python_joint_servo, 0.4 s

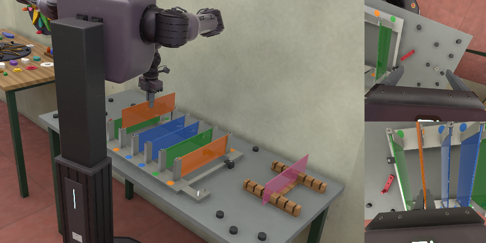R joints 86 2 -114 92 -66 -5 15, 375 45 180, 0 0 -100, -26 -97 0, 4. L joints 112 76 -127 116 -74 -2 126, 384 358 266, 0 0 -100, 3 100 0, 110. Torso joints 871. Base. Camera -997 -835 891, 80 42 -44, 48 -87 6
right.servo_j([1.498, 0.034, -1.988, 1.614, -1.155, -0.096, 0.265])
right.gripper.move(0.004)
left.servo_j([1.955, 1.331, -2.220, 2.027, -1.284, -0.043, 2.206])
left.gripper.move(0.110)
torso.move(0.871)
base.move(0.000, 0.000, 0.000)

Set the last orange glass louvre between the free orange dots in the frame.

right.servo_j([1.482, 0.028, -2.001, 1.595, -1.141, -0.104, 0.254])
right.gripper.move(0.000)
